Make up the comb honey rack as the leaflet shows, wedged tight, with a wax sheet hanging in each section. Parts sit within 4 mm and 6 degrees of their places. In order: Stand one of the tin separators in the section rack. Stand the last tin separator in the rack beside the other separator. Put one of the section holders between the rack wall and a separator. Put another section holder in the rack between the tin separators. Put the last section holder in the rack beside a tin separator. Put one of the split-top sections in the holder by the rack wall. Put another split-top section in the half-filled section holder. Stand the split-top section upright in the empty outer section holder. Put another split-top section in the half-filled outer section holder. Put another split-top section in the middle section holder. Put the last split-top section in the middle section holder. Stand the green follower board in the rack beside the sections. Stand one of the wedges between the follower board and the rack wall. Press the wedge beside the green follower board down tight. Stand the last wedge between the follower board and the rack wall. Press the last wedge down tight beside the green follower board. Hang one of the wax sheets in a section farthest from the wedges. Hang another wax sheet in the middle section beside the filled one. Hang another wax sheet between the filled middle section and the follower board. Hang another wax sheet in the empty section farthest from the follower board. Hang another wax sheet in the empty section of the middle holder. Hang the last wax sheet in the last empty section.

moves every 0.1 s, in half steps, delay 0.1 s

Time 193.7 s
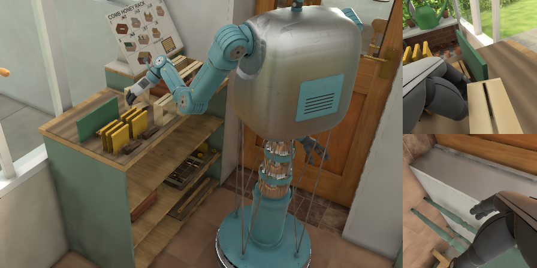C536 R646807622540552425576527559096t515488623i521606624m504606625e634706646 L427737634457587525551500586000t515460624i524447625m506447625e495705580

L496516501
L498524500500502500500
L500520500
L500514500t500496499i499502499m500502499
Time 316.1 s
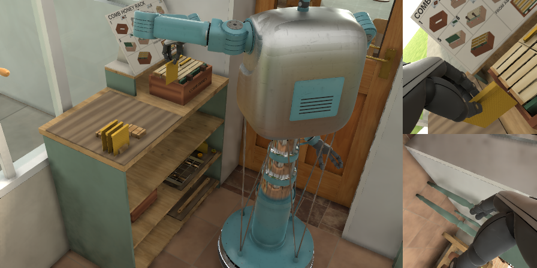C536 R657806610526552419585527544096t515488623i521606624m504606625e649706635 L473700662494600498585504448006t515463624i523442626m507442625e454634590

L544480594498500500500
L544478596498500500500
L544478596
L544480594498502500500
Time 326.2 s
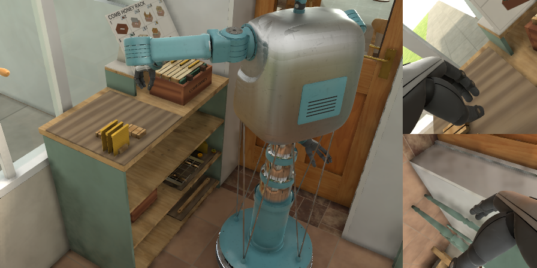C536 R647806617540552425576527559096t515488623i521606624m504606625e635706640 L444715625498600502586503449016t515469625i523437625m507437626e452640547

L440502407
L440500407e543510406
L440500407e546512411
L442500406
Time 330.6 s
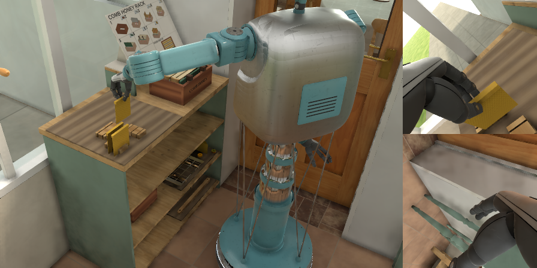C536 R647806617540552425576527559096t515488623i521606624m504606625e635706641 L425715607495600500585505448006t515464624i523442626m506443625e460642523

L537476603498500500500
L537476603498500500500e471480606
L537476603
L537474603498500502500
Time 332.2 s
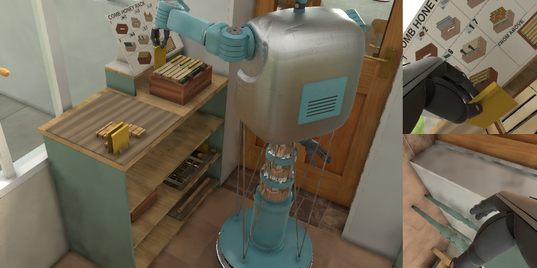C536 R647806617540552425576527559096t515488623i521606624m504606625e635706640 L457697695494600494585502447006t515464624i523443625m506443625e471633611

L509516527
hold
hold
hold
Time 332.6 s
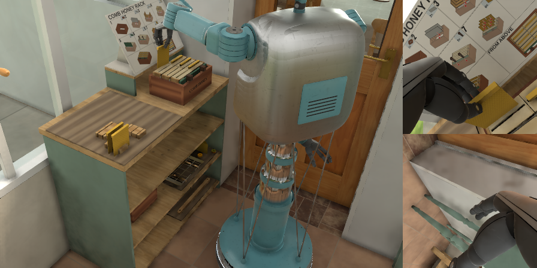C536 R647806617540552425576527559096t515488623i521606624m504606625e635706640 L459700700493600494585502447006t515464624i523443625m506443625e479636618

L501504496502500500500
L505506491504500499500
L503506493
L502506498
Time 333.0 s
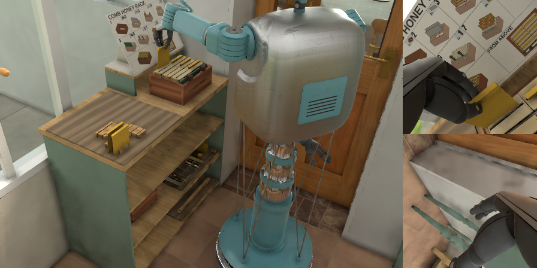C536 R647806617540552425576527559096t515488623i521606624m504606625e635706640 L459701699493600495585503447006t515464624i523443625m506443625e477636617

L500508500
L500508500
L500508500
L500508502
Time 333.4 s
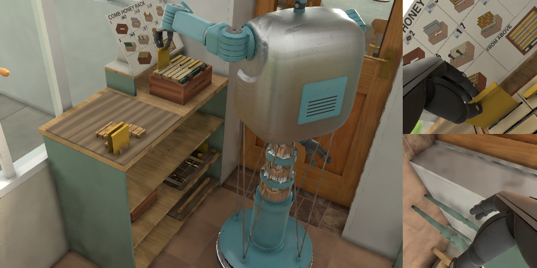C536 R647806617540552425576527559096t515488623i521606624m504606625e635706640 L459702699494600495585503447006t515464624i523443625m506443625e477637616

L503508504
L503506506
L503504504
Lm500504499
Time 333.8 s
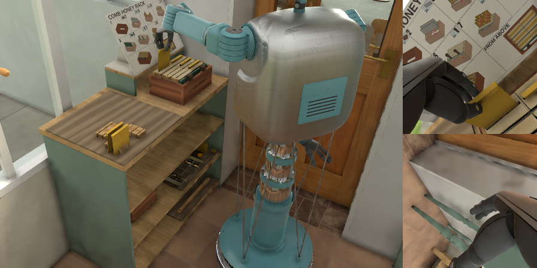C536 R647806617540552425576527559096t515488623i521606624m504606625e635706640 L459704700494600495585503447006t515464624i523443625m506443625e478638617

hold
hold
L500510498504500497500
L499520494508502497500
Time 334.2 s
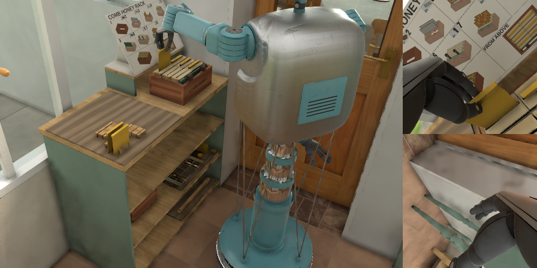C536 R647806617540552425576527559096t515488623i521606624m504606625e635706640 L460704700494600496585503447006t515464624i523443625m506442626e478638617

L498534490510502496500
L496546488509500494500
L499554492507500495500
L499554496506500497500
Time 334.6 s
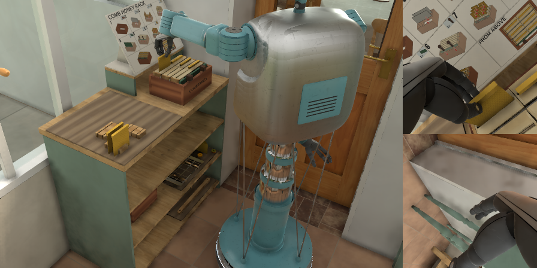C536 R647806617540552425576527559096t515488623i521606624m504606625e635706640 L459712698497600502585504447006t515464624i523443625m506443626e475641614

L500552498
L500546498502500502500
L500536500
L500526500t500493498i500504498m500503498
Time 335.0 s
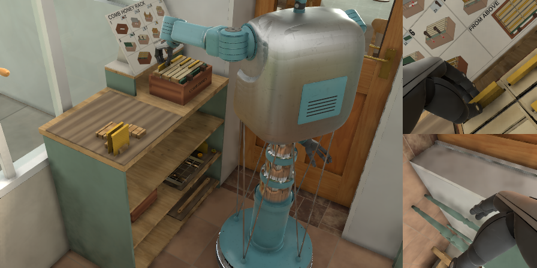C536 R647806617540552425576527559096t515488623i521606624m504606625e635706640 L459723698497600504585505447006t515464624i523443625m506443626e476647614

L502512500t500498499i500501499m500501499
Lt500501500i500499500m500499500
L500500500t500501500i500499500m500499500
Lt500502500i500498500m500498500
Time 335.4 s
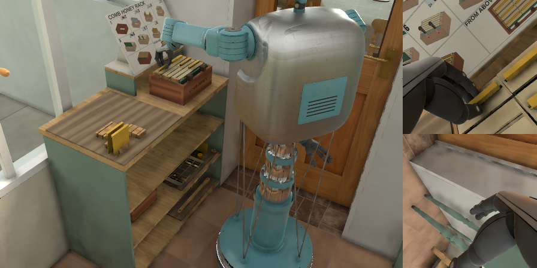C536 R647806617540552425576527559096t515488623i521606624m504606625e635706640 L460725698497600505585505447009t515466624i523442625m506442626e477649615

Lt500502500i500497500m500497500
Lt500503500i499496500m500496500
Li500497500m500496500
Lm500498500
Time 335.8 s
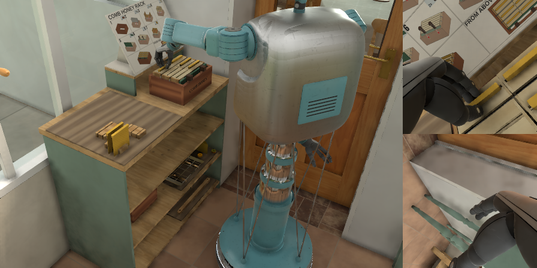C536 R647806617540552425576527559096t515488623i521606624m504606625e635706640 L460725698497600505585505447015t515468624i523438625m506438626e477649615

hold
hold
L500474498i500499500
L496452490i501500500
L485462456
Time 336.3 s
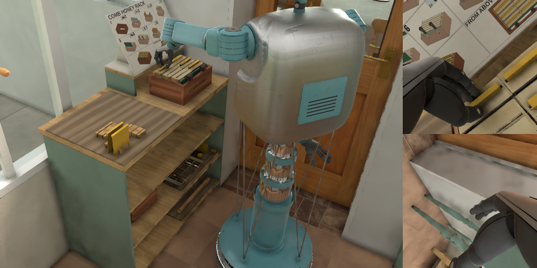C536 R647806617540552425576527559096t515488623i521606624m504606625e635706640 L459723698497600505585505447017t515469624i523437625m506437626e476648614

L472484419
L467496400498500498500
L467500398
L467502398
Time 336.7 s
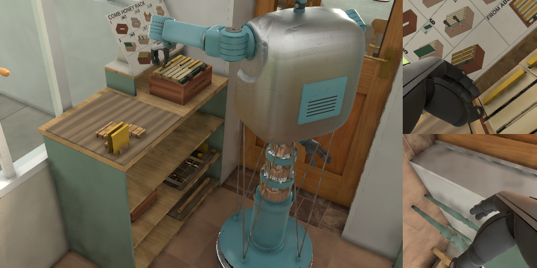C536 R647806617540552425576527559096t515488623i521606624m504606625e635706640 L455718683497600505585505447017t515469624i524437625m506437626e464642601

L467502398
L467500398498498498500
L467502398
L467502398
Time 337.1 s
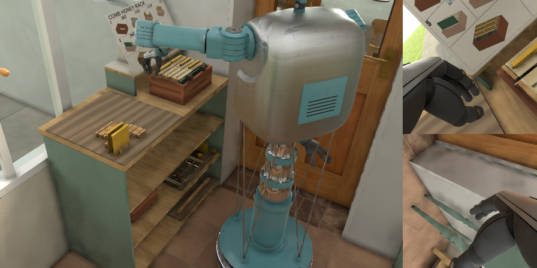C536 R647806617540552425576527559096t515488623i521606624m504606625e635706640 L448718661497600504585504447017t515469624i524437625m506437626e454640581

L467500398
L467500398
L467500398
L467500400498498500500
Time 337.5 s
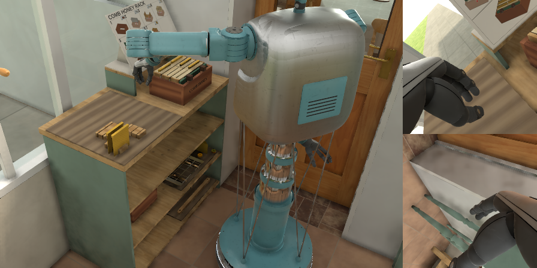C536 R647806617540552425576527559096t515488623i521606624m504606625e635706640 L441718639498600504585504447017t515469624i524437625m506437626e451640559

L467502398
L467502398
L467500398
L467500398e545510401
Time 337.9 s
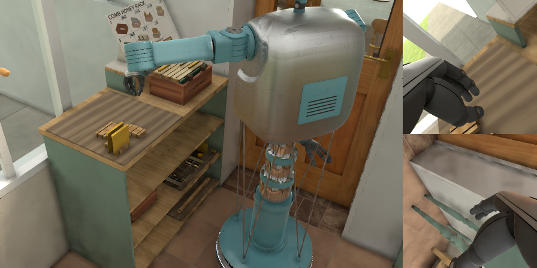C536 R647806617540552425576527559096t515488623i521606624m504606625e635706640 L434718617497600503585504448017t515469624i524437625m506437626e455640536

L467500398e549512407
L469502400498500498500e551508415
L467502398e551500427
L467508400e551496439
